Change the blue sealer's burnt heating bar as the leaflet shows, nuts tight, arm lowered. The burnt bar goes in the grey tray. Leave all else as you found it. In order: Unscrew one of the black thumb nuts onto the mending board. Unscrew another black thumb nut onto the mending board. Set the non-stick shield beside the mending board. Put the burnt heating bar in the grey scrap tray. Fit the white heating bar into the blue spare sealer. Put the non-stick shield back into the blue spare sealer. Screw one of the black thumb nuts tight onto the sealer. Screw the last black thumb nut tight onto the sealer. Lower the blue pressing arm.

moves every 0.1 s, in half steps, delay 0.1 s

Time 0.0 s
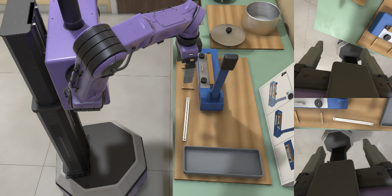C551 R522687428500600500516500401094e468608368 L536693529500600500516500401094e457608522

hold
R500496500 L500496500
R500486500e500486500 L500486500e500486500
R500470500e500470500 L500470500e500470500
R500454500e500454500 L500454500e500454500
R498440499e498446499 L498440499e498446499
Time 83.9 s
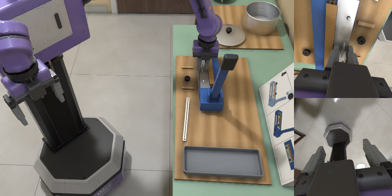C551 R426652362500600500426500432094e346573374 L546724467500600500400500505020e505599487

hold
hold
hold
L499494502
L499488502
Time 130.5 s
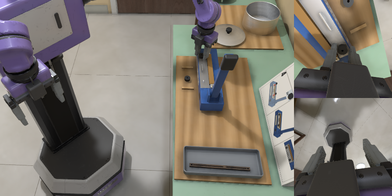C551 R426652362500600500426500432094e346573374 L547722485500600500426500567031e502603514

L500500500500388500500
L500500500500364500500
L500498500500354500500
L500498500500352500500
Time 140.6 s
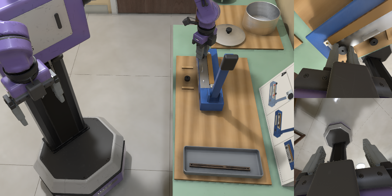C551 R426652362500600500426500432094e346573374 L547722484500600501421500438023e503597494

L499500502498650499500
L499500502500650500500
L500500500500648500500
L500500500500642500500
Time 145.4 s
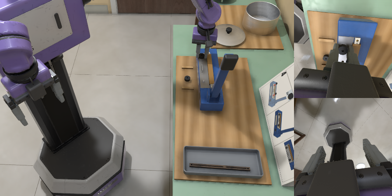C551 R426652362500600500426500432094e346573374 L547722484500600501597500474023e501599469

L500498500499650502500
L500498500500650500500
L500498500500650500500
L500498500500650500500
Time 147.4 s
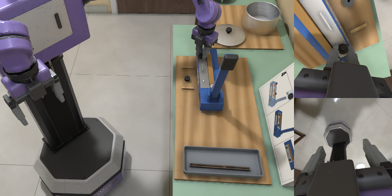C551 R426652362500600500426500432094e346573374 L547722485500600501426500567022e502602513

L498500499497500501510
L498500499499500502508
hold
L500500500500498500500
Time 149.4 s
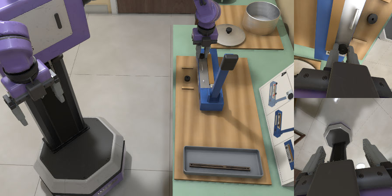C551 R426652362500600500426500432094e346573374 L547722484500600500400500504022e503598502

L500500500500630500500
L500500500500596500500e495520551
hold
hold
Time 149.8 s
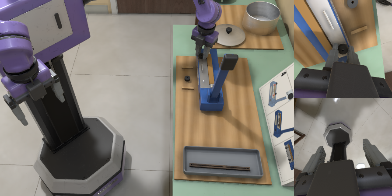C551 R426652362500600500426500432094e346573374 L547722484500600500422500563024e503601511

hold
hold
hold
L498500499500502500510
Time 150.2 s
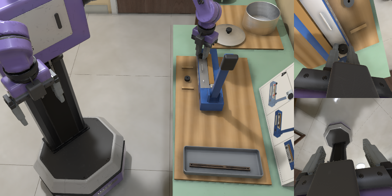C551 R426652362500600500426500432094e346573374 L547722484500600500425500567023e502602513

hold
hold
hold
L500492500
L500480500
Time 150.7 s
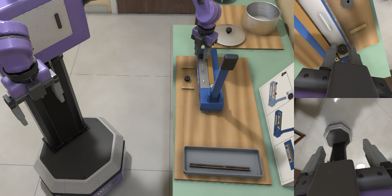C551 R426652362500600500426500432094e346573374 L547723484500600500426500567033e502602513

L496470494500482500500e489468477
L488466485500452500500e486456453
L478468471500416500503
L467474459500386500500
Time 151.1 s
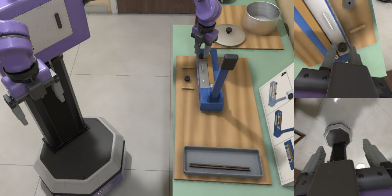C551 R426652362500600500426500432094e346573374 L546719484500600500420500560033e501598510

L460484450500368500500
L457496447500360500500
L457510445500358500500
L457526447500356500500
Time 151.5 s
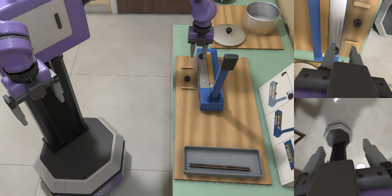C551 R426652362500600500426500432094e346573374 L541716476500600500400500497036e498590495

L460542450500360500500
L464556458500370500500
L473558468500392500500
L481550476498420499500
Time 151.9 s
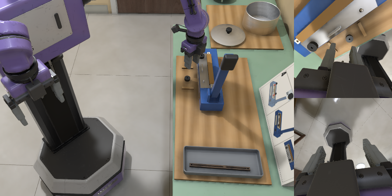C551 R426652362500600500426500432094e346573374 L534721468500600501431501427036e498591478

L488534485498450499500
L494518494498474499500
hold
hold
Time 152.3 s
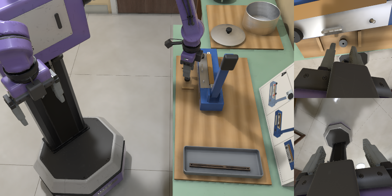C551 R426652362500600500426500432094e346573374 L531728465500600500462500408036e499595471

hold
L500516500
L501530498
L501542498
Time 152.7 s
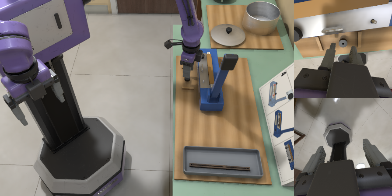C551 R426652362500600500426500432094e346573374 L531729465500600500463500407036e500596471

L501544498
L500536500
L499526502
L500514500
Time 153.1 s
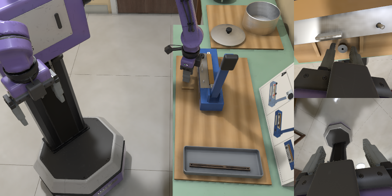C551 R426652362500600500426500432094e346573374 L532735465500600500463500407036e503601470

L500508500500500500463
hold
hold
hold
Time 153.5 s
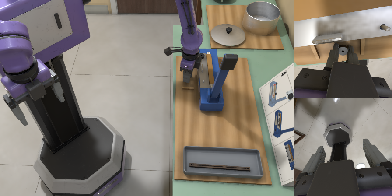C551 R426652362500600500426500432094e346573374 L532737465500600500463500407023e504603470

L500498500
L500490500
L500478500500496500500
L503460497500480500500
L507444492500458500500
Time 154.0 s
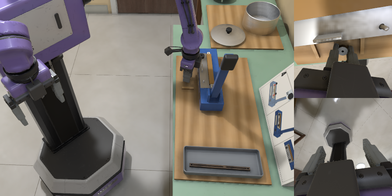C551 R426652362500600500426500432094e346573374 L532737465500600500463500407023e504602470

L511430485500430500500
L518422477500408500500
L528424467500392500500
L534430461500386500500
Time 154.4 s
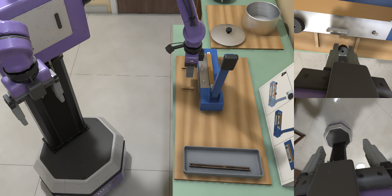C551 R426652362500600500426500432094e346573374 L533726463500600500495500400023e498595467

L539442454500382500500
L542452451500384500500
L542464451500394500500
L539474454498408499500
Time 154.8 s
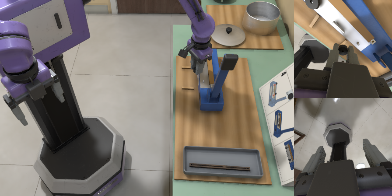C551 R426652362500600500426500432094e346573374 L539716457500600501556500417023e490593457

L531486464498430499500
L521492475498450499500
L511498487500472500500
L506498494
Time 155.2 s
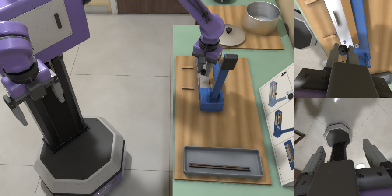C551 R426652362500600500426500432094e346573374 L545712450500600500586500450023e488596450

hold
hold
hold
L499514502
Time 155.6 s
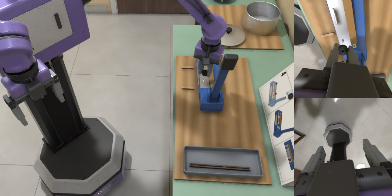C551 R426652362500600500426500432094e346573374 L545712449500600500589500455023e487596449

L499528502
L499540502
L500542500
L500534500
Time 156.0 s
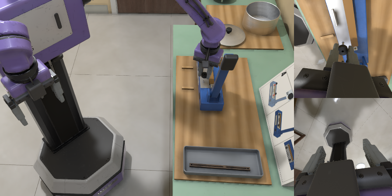C551 R426652362500600500426500432094e346573374 L545716450500600500589500455023e489598449

L500526500
L500522500
L498520499500508500500
L500514500500548500500
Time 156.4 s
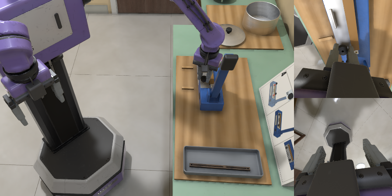C551 R426652362500600500426500432094e346573374 L545721450500600500589500454023e491601449

L500508500500596500500
L500502500500634500500
L500502500499652502500e523488544
L500502500499658502500
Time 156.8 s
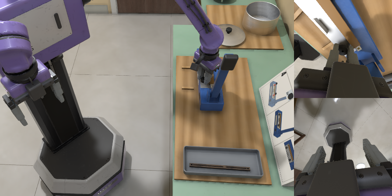C551 R425652362500600500426500432094e346573374 L545722449501600501555500417022e494601452

L498502499499660502500
L497502501499660502500
L497502501500660500500
L497502501500660500500
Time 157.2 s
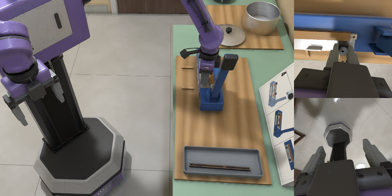C551 R426652362500600500426500432094e346573374 L545722449500600500470500405022e498599460

L497502501500660500500
L499502502499660502500
L499502502499660502500
L499502502500660500500
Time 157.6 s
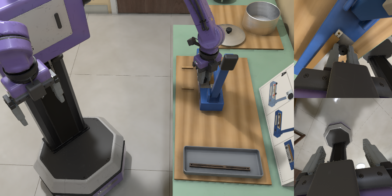C551 R426652362500600500426500432094e346573374 L545722449500600500407500464022e501599470

L499502502500660500500
L499502502500658500500
L499502502500658500500
L499502502500660500500
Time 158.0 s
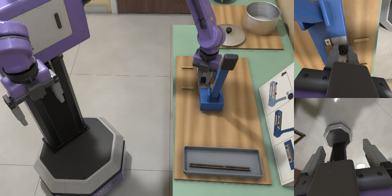C551 R426652362500600500426500432094e346573374 L545722449500600500413500550022e505600480

L499502502500660500500
L499502502500660500500
L499502502500658500500
L499502502500658500500
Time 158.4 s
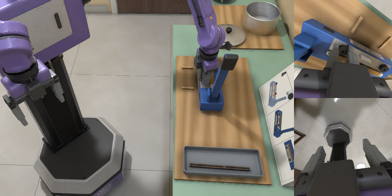C551 R426652362500600500426500432094e346573374 L545722449500600500484500599022e508605491

L501502503500650500500
L501502503500610500500
L501502503500562500500
hold
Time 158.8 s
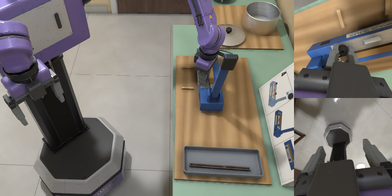C551 R426652362500600500426500432094e346573374 L545722449500600500556500583022e510611501

hold
hold
hold
L500502500500500500510
L500502500502500501509
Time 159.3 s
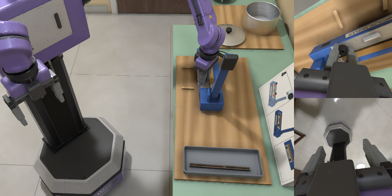C551 R426652362500600500426500432094e346573374 L545722449500600500561500579022e510612502

hold
L500500500500500500500
L500500500500474500500
L500500500500426500500
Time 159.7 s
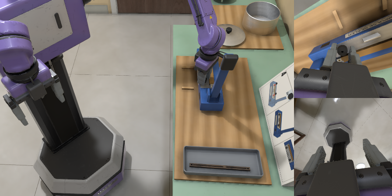C551 R426652362500600500426500432094e346573374 L545723450500600500561500579031e510612502

L500500500500382500500
L500500500500354500500
L500498500500344500500
L500498500500342500500
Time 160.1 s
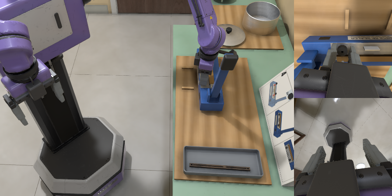C551 R426652362500600500426500432094e346573374 L545723450500600500514500599031e509608496

L500498500500342500500
L500498500500342500500
L500498500500340500500
L502500501502340501500
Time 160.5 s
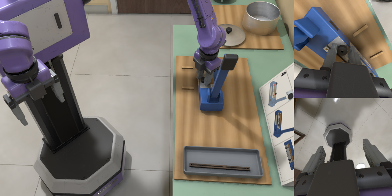C551 R426652362500600500426500432094e346573374 L545723449500600500441500581031e507602485

L502500501502340501500
L502500501502342501500
L500498500500342500500
L500498500500342500500
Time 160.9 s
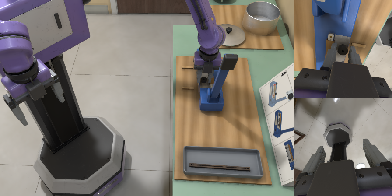C551 R426652362500600500426500432094e346573374 L545723450500600500400500493031e503599474

L500498500500342500500
L500500500500342500500
L500500500500342500500
L500500500500340500500
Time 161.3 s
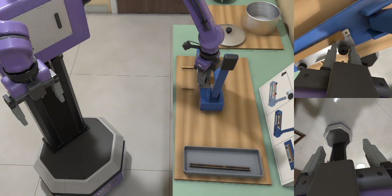C551 R426652362500600500426500432094e346573374 L545723450500600500443500418031e499599465

L500498500500340500500
L500500500500342500500
L501498498500342500500
L500500500500342500500
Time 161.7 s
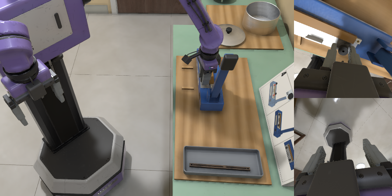C551 R426652362500600500426500432094e346573374 L545722450500600500528500404031e496600456

L501500498500368500469
L500500500500414500500
hold
hold
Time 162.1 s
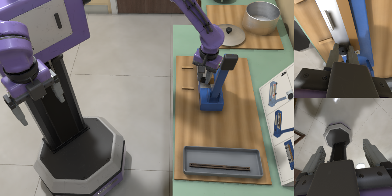C551 R426652362500600500426500432094e346573374 L545722449500600500586500449022e492602449

L500500500500524500500
L500500500500574500500
L500500500500620500500
L500500500500646500500
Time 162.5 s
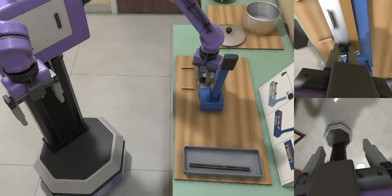C551 R426652362500600500426500432094e346573374 L545722449500600500582500443022e493602450

L499500502500656500500
L499500502500658500500
L499500502500658500500e522492548
L497500501500658500500
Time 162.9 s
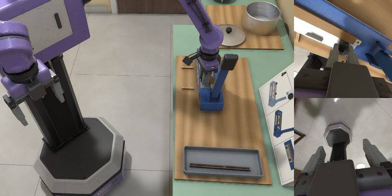C551 R426652362500600500426500432094e346573374 L545722449500600500513500401022e496600458

L499500502500660500500
L499500502500660500500
L499500502500660500500
L499500502500660500500
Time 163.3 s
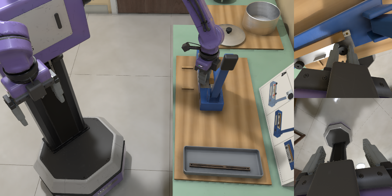C551 R426652362500600500426500432094e346573374 L545722449500600500431500427022e500599466

L499500502500658500500
L499500502500658500500
L499500502500658500500
L499500502500660500500
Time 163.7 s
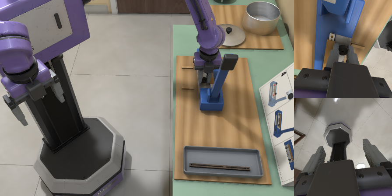C551 R426652362500600500426500432094e346573374 L545722449500600500400500507022e504599476

L499500502500660500500
L499500502500660500500
L499500502500658500500
L501500503500658500500
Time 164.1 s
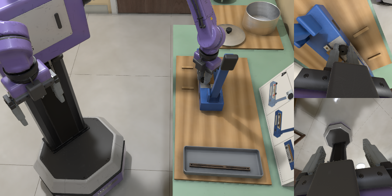C551 R426652362500600500426500432094e346573374 L545722449500600500443500583022e507603487

L501500503500658500500
L501500503500660500500
L502500501500632500500
L502500501500586500500
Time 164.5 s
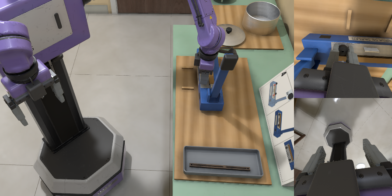C551 R426652362500600500426500432094e346573374 L545723449500600500528500596022e510609498

hold
hold
hold
hold
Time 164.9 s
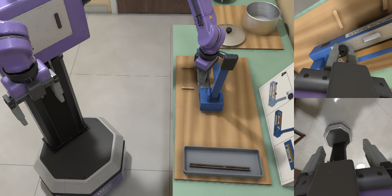C551 R426652362500600500426500432094e346573374 L545723449500600500562500579022e510612502

L500500500500498500510
L500500500500498500509
L500500500
hold
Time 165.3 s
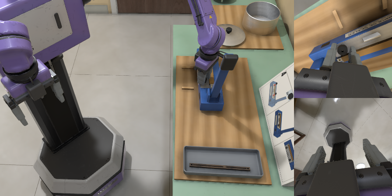C551 R426652362500600500426500432094e346573374 L545723449500600500562500579031e510612502

L500500500500492500500
L500500500500450500500
L500500500500402500500
L500498500500364500500
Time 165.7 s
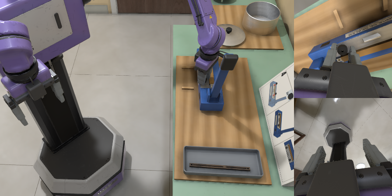C551 R426652362500600500426500432094e346573374 L545723449500600500557500582031e510611501

L498498499500348500500
L500498500500342500500
L500498500500342500500
L500500500500340500500
